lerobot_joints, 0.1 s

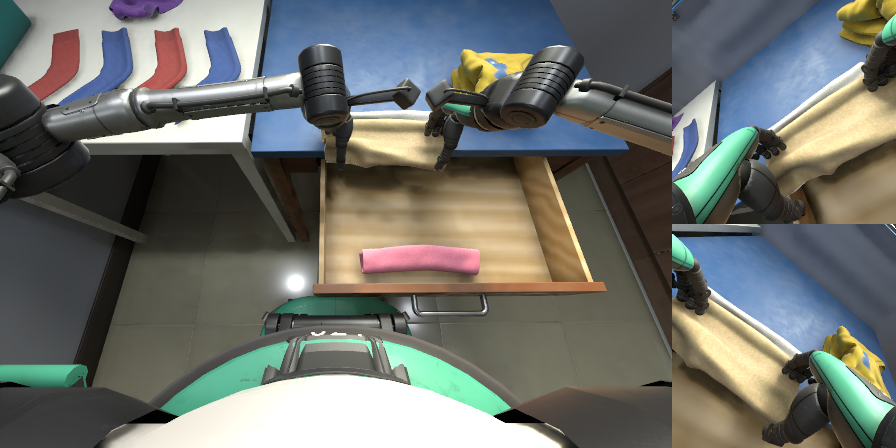R joints 72 69 -74 126 47 -67 63, 484 -203 776, -10 5 -99, 99 0 -10, 76, tips 15 1 125, 21 92 125, 4 92 126, -12 92 121, -27 92 108. L joints 83 29 -86 111 41 -85 85, 487 -10 774, -10 -5 -99, -99 0 10, 75, tips 15 -2 124, 21 -92 126, 4 -92 125, -12 -93 122, -28 -94 107. Torso joints 164. Base. Head 0 56. Camera 163 0 1178, 36 0 -93, 0 -100 0
{"right_j1.pos": 72.1, "right_j2.pos": 68.8, "right_j3.pos": -73.9, "right_j4.pos": 125.6, "right_j5.pos": 47.4, "right_j6.pos": -67.0, "right_j7.pos": 63.3, "right_grip.pos": 79, "right_thumb_x.pos": 15.0, "right_thumb_y.pos": 1.4, "right_thumb_z.pos": 124.7, "right_index_x.pos": 21.0, "right_index_y.pos": 92.1, "right_index_z.pos": 125.3, "right_middle_x.pos": 3.6, "right_middle_y.pos": 91.8, "right_middle_z.pos": 125.7, "right_ring_x.pos": -12.2, "right_ring_y.pos": 92.5, "right_ring_z.pos": 121.5, "right_little_x.pos": -27.4, "right_little_y.pos": 92.4, "right_little_z.pos": 108.1, "left_j1.pos": 83.2, "left_j2.pos": 28.5, "left_j3.pos": -86.1, "left_j4.pos": 111.3, "left_j5.pos": 40.9, "left_j6.pos": -84.7, "left_j7.pos": 84.5, "left_grip.pos": 78, "left_thumb_x.pos": 15.0, "left_thumb_y.pos": -1.9, "left_thumb_z.pos": 124.3, "left_index_x.pos": 21.4, "left_index_y.pos": -91.8, "left_index_z.pos": 125.5, "left_middle_x.pos": 4.1, "left_middle_y.pos": -91.5, "left_middle_z.pos": 125.5, "left_ring_x.pos": -12.2, "left_ring_y.pos": -92.7, "left_ring_z.pos": 121.7, "left_little_x.pos": -27.6, "left_little_y.pos": -94.0, "left_little_z.pos": 107.3, "t1.pos": 164.1, "forward.pos": 0.0, "left.pos": 0.0, "turn_left.pos": 0.0, "pan.pos": -0.1, "tilt.pos": 55.9}

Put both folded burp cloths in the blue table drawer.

{"right_j1.pos": 71.3, "right_j2.pos": 71.0, "right_j3.pos": -73.8, "right_j4.pos": 127.4, "right_j5.pos": 47.7, "right_j6.pos": -66.5, "right_j7.pos": 63.4, "right_grip.pos": 77, "right_thumb_x.pos": 15.1, "right_thumb_y.pos": 2.3, "right_thumb_z.pos": 124.5, "right_index_x.pos": 21.0, "right_index_y.pos": 91.9, "right_index_z.pos": 125.3, "right_middle_x.pos": 3.4, "right_middle_y.pos": 89.4, "right_middle_z.pos": 125.5, "right_ring_x.pos": -12.2, "right_ring_y.pos": 93.0, "right_ring_z.pos": 121.7, "right_little_x.pos": -27.6, "right_little_y.pos": 93.9, "right_little_z.pos": 107.9, "left_j1.pos": 82.7, "left_j2.pos": 27.7, "left_j3.pos": -86.3, "left_j4.pos": 112.0, "left_j5.pos": 40.8, "left_j6.pos": -85.6, "left_j7.pos": 85.5, "left_grip.pos": 76, "left_thumb_x.pos": 15.1, "left_thumb_y.pos": -2.4, "left_thumb_z.pos": 124.4, "left_index_x.pos": 21.4, "left_index_y.pos": -91.8, "left_index_z.pos": 125.6, "left_middle_x.pos": 4.2, "left_middle_y.pos": -89.6, "left_middle_z.pos": 125.9, "left_ring_x.pos": -12.2, "left_ring_y.pos": -93.0, "left_ring_z.pos": 121.5, "left_little_x.pos": -27.5, "left_little_y.pos": -94.1, "left_little_z.pos": 107.2, "t1.pos": 163.9, "forward.pos": 0.0, "left.pos": 0.0, "turn_left.pos": 0.0, "pan.pos": -0.1, "tilt.pos": 55.8}
